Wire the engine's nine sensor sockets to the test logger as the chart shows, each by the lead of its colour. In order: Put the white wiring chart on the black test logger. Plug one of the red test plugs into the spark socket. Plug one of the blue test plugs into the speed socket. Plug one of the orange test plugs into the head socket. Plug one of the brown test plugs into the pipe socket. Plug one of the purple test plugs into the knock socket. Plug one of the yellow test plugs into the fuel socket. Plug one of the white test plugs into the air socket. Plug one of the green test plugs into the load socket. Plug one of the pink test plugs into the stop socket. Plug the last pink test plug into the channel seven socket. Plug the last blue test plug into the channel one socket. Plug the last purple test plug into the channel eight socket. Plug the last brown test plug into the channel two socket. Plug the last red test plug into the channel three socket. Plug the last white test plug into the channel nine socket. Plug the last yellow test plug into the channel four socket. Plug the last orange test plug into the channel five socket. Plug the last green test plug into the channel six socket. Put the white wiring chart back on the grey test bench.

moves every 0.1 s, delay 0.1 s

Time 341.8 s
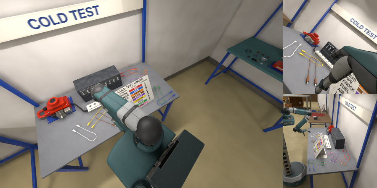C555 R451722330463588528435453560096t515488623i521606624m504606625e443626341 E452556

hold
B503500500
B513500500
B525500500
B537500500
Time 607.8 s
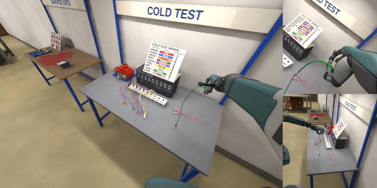C543 R589598370500595530545473585002t518535605i522557608m506545563e550531248 E515543

R450501524506488499500
R455501522506490500500
R461501519505491500500
R466500516504493500500
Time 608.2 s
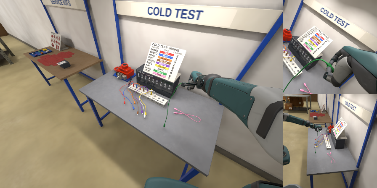C543 R567599381496592539529464589002t518534606i518557608m506545563e551531252 E515543

R471500513504494500500
R476501510503495500500
R482501508502496500500t501513494i503487491
R487500506t501509496i502490494m500500499
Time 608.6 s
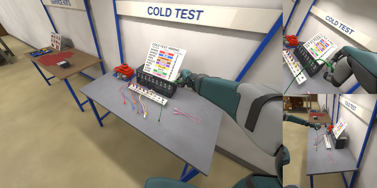C543 R557599386494590542521460589002t518534606i518557608m506545563e551531256 E515543

R492500503501499501500t501505498i502493496
hold
hold
Rm500500501
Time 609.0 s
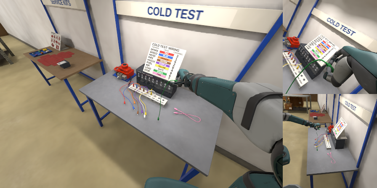C543 R553599388492590543520459589002t518534606i520557608m507545562e551531257 E515543

hold
hold
hold
hold
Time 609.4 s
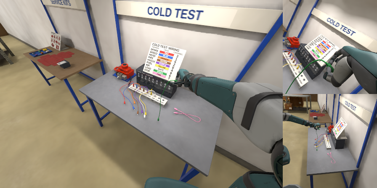C543 R553599388492590543520459589002t518534606i520557608m506545563e551531257 E515543

hold
R500509500
R500520501
R498531507500500501500
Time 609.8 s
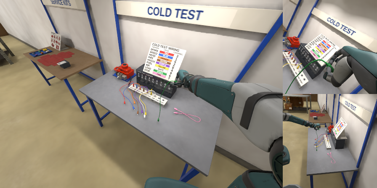C542 R553602388492590543520459589002t518534606i520557608m506545563e551531258 E515543

R495539515501500502500
R490542527502501505500
R486541537502501508500t500507497i500492495
R484539544503502511500
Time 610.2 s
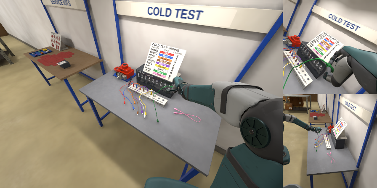C543 R550618396487589544522459588002t518534606i520557608m506545563e551534271 E515543

R483539547504504513500t501508496i501491494
R484540547506505516500t501510495i502489493
R486542546506507519500t501512494i503488492
R488542545506508522500t501513493i503486491
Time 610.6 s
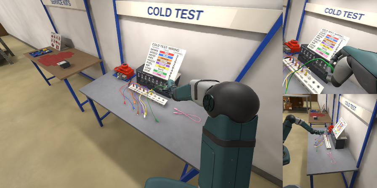C543 R543635416473582550536460584002t518534606i518557608m506545563e550545295 E515543

R489542544506508524500t501515492i503485489
R491542542507508524500
R494542541507508525500t501516492i503484489
R499539539506508525500t502516492
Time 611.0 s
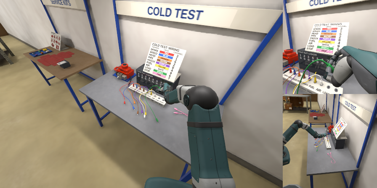C543 R538650433456568559555469577002t518535606i520557608m506545563e549564316 E515543

R504536537506508524500
R511532532506508523500
R517530529506508522500
R519536526505508520500
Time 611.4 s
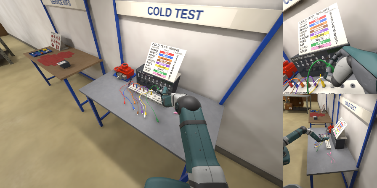C543 R538665449444545570572486568002t518535606i519557608m506545563e549588329 E515543

R518544521505506517500
R513546512503504511500
R508542504
R505532500
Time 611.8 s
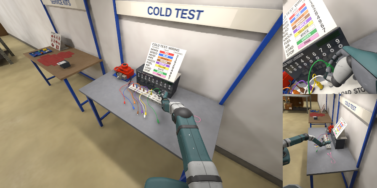C543 R543685458441527577579501561001t518535606i519557608m506545563e551613333 E515543

R503523500t502514493i503485490
R502512500t501510496i502488493m500500499
Rt501506498i502491495
Ri502491495
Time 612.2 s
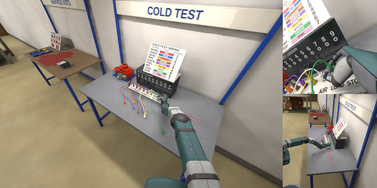C543 R544693458442526577580501560002t518535606i518557608m506545562e551624333 E515543

hold
Rt501507497
hold
hold
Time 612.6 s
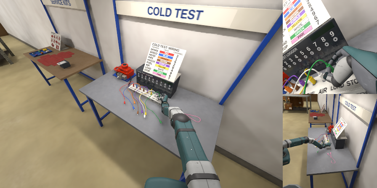C543 R544693458442526577580500560002t518534606i519557608m507545562e551624333 E515543

hold
R500501500
R500503501499500501500
R500504500
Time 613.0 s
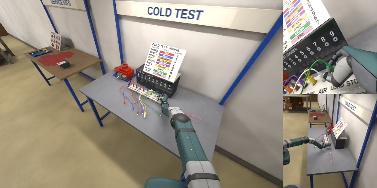C543 R544693458442526577580501560002t518534606i519557608m507545562e551624333 E515543

R500504500
R500505500
R500505500
R500505499
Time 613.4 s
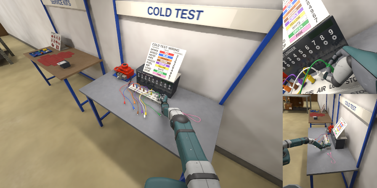C543 R544695458442526577580502560002t518534606i519557608m507545562e551626333 E515543

R501503499
R502503498
R502503498t501509496i501490493m500500501
R501504498t501511495i502488492
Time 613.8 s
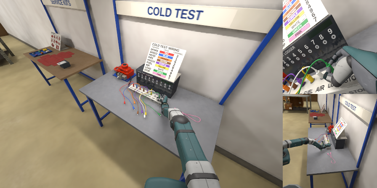C543 R544696458442526577580501560002t518534606i519557608m507545562e551628333 E515543

R500505498t501513494i503486491
R500506498t501514493i503485490
R499507499t502516492i504484489
R499508499i503483488
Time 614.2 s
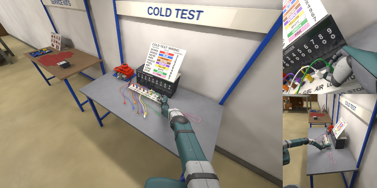C542 R544697458442526577580501560002t518534606i519557608m506545563e551628333 E515543

R500509499
R500510498
R500510498
hold
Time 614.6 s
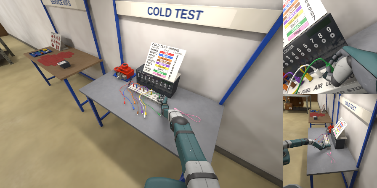C542 R544699458442526577580501560001t519535606i519557608m506545563e551630333 E515543

hold
hold
R500504498t500509496i501490494
R500501498t500501500i500499500
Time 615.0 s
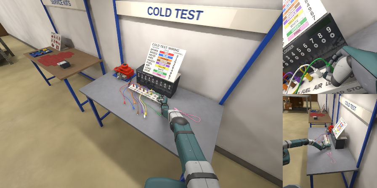C542 R544699458442526577580501560002t519535606i519557608m506545563e551631333 E515543

R500501499t500498500i500502500
R500500498500500501500t500495502i500503500
R504495494t500492500i500509499m500499502
R508487489500501500500t499493501i499509499m500498506
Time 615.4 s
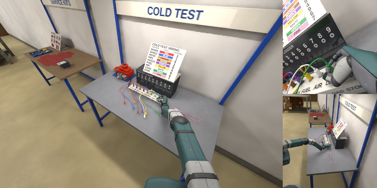C543 R544698457442526577580502560007t519532607i518561609m506545563e551629333 E515543

R511473486500502500500t499497499i499506499m500498507
R512465484i499501500m500499507
R513465483497501496500m500500506
R514472481494500492500t499500500
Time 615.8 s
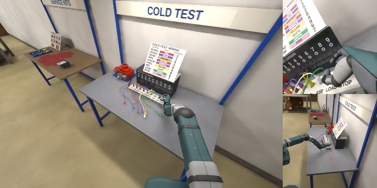C543 R550687450444527578581502558013t518527606i517568608m506543571e553613334 E515543

R517486476489499487500
R521499471485497482500
R523505469483496480500
R523507468483495481500
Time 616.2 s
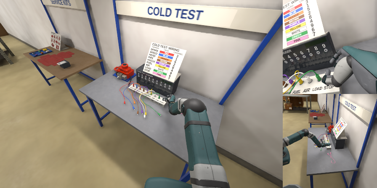C543 R558684439451551570580494560013t517527606i517567608m506543574e557593330 E515543

R524507468482494482500
R524507468481492482500
R524507469481491483500
R524507469481490484500
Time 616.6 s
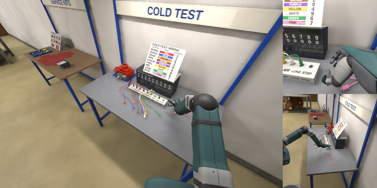C543 R569688425462578549571491570013t517527606i517567608m506543574e562582326 E515543

R525507469481489485500
R523509471482489487500
R516516479487492492500
R508523489493496496500
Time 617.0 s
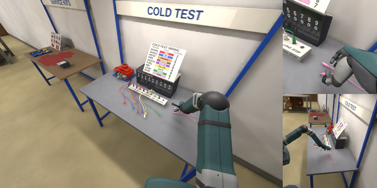C543 R578691412474593525560496580013t517527606i517567608m506543574e566575322 E515543

R504525496
R502521500
R501511500
R500503500500500500500
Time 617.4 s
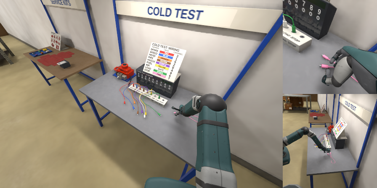C543 R580702409476595518557499582013t517527606i517567608m506543574e568581324 E515543

R500500500
hold
R501500501
R502502507501504503500
R504506514503508506500
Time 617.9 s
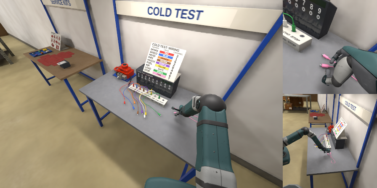C543 R580702409476595518557499582013t517527606i517567608m506543574e568582324 E515543

R506509519505511509500
R507509522506512510500
R507509522506512510500
R506509521506512510500
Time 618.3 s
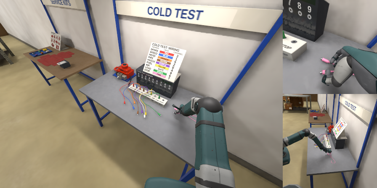C543 R582705417469591528568501573013t517527606i517567608m506543574e569589327 E515543

R506512520505511510500
R506515518505510508500
R504517511503506505500
R502516504
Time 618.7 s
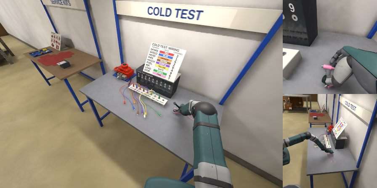C543 R584709426462584538578507563013t517527606i517567608m506543574e570599330 E515543

R501509500501501500500
R501503499
R500502499500500500500m500500501
hold
